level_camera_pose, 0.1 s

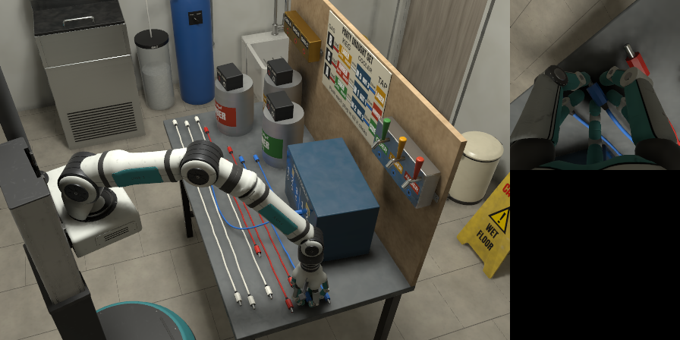R 175 1435 955, 3 100 -9, -31 10 94, 33, tips 0 -24 146, 23 -7 146, 15 20 146, -14 20 147, -23 -7 146. Base. Camera 1452, 0 68 74, 100 0 0
R544859489503600491469510594033t500500500i500500500m500500500r500500500l500500500 B500500500

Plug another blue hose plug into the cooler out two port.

R544858489507597478469523592030t500501500i499501499m500499499r502497499l501501499
